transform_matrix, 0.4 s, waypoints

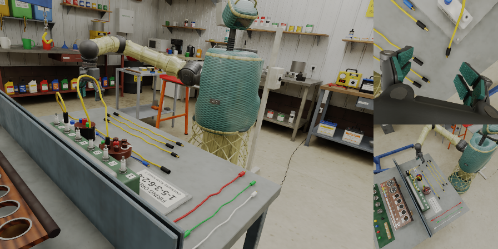R 608 -529 137, 2 1 -100, 11 -99 -1, 95. Base. Camera 1486 366 467, -87 -36 -34, -41 91 11
matrix: 0.994 0.109 0.021 0.608 0.108 -0.994 0.013 -0.529 0.022 -0.010 -1.000 0.137; gripper: 0.095
base: 0.000 0.000 0.000

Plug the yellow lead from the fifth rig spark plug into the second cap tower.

matrix: 0.994 0.111 0.003 0.605 0.111 -0.994 0.006 -0.535 0.004 -0.006 -1.000 0.132
